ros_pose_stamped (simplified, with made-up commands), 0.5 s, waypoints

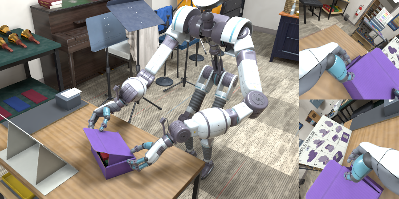R 1002 -46 932, 79 44 -44, 28 -88 -38, 40, tips 21 28 153, 30 88 155, 6 88 154. L 988 198 889, 35 -82 -45, -81 -51 28, 40, tips 22 -28 153, 30 -88 155, 6 -89 155. Base. Camera 1724 938 1841, -64 -56 -52, -67 74 2
right_pose: {position: {x: 1.0017, y: -0.0457, z: 0.9324}, orientation: {x: -0.847, y: -0.032, z: -0.474, w: 0.241}}
right_gripper: {position: 0.0401}
right_thumb: {thumb_x: 0.0212, thumb_y: 0.0278, thumb_z: 0.1531}
right_index: {index_x: 0.0297, index_y: 0.0881, index_z: 0.1549}
right_middle: {middle_x: 0.0059, middle_y: 0.0885, middle_z: 0.1544}
left_pose: {position: {x: 0.9885, y: 0.1976, z: 0.8886}, orientation: {x: 0.778, y: -0.349, z: 0.386, w: 0.353}}
left_gripper: {position: 0.0404}
left_thumb: {thumb_x: 0.0215, thumb_y: -0.0277, thumb_z: 0.1534}
left_index: {index_x: 0.0299, index_y: -0.0882, index_z: 0.1546}
left_middle: {middle_x: 0.0058, middle_y: -0.0887, middle_z: 0.1546}
base: {forward: 0.0000, left: 0.0000, turn_left: 0.000}

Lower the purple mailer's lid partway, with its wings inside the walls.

right_pose: {position: {x: 1.0151, y: -0.0528, z: 0.8849}, orientation: {x: -0.846, y: -0.043, z: -0.494, w: 0.197}}
right_gripper: {position: 0.0399}
right_thumb: {thumb_x: 0.0211, thumb_y: 0.0285, thumb_z: 0.1536}
right_index: {index_x: 0.0297, index_y: 0.0883, index_z: 0.1549}
right_middle: {middle_x: 0.0059, middle_y: 0.0886, middle_z: 0.1544}
left_pose: {position: {x: 1.0265, y: 0.2416, z: 0.8974}, orientation: {x: 0.778, y: -0.348, z: 0.386, w: 0.353}}
left_gripper: {position: 0.0405}
left_thumb: {thumb_x: 0.0214, thumb_y: -0.0282, thumb_z: 0.1526}
left_index: {index_x: 0.0299, index_y: -0.0876, index_z: 0.1550}
left_middle: {middle_x: 0.0058, middle_y: -0.0891, middle_z: 0.1548}
base: {forward: -0.0001, left: 0.0002, turn_left: 0.000}
